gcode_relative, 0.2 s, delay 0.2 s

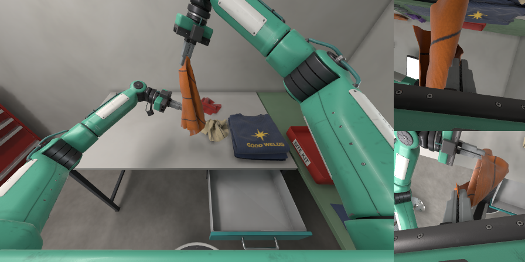R 665 46 1280, -12 35 -93, 31 -87 -38, 2. L 687 65 1068, -15 -94 -32, 99 -16 0, 2. Base. Head 0 45. Camera 139 1 1468, 70 0 -71, 0 -100 0

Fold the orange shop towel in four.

T1 G91 G1 X-2.5 Y0.2 Z-2.0 A-0.5 B0.4 C-5.9 S0.3
T2 G91 G1 X-2.7 Y15.9 Z1.5 A3.8 B-0.8 C1.0 S0.0
